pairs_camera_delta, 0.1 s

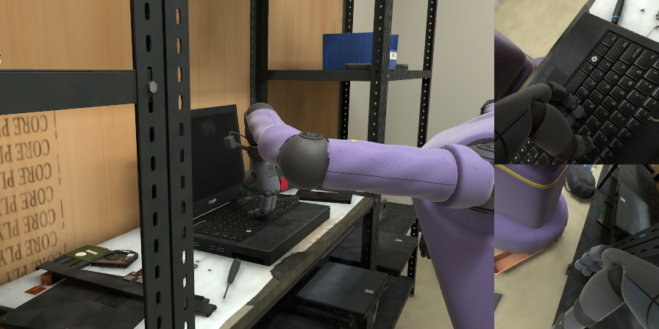R 602 258 1501, 27 86 44, -68 49 -54, 83, tips 17 -11 104, 26 92 107, 7 92 107. L 5 95 1067, -44 74 51, -64 -65 40, 27, tips 17 -17 106, 26 -60 105, 7 -60 105. Camera 1100, 0 -98 -20

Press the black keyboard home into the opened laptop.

R: position x=-1 y=+0 z=+0 rotation rx=+0.1 ry=-0.3 rz=-0.1 thumb thumb_x=+0 thumb_y=+0 thumb_z=+0 | L: position x=+2 y=-5 z=-2 rotation rx=-0.1 ry=-0.2 rz=+0.1 grip=+31 thumb thumb_x=+0 thumb_y=+17 thumb_z=+0 index index_x=+0 index_y=-27 index_z=+1 middle middle_x=+0 middle_y=-23 middle_z=+2
